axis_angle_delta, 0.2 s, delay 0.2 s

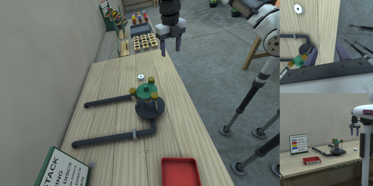R 660 -17 241, 0 0 -100, -89 -45 0, 61. Base. Camera 673 526 534, 23 -68 -70, -97 -14 -19

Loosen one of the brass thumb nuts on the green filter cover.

position: 5.5 7.7 0.1; rotation: 0.00 -0.01 -1.00 20.5
base: 0.0 0.0 0.0
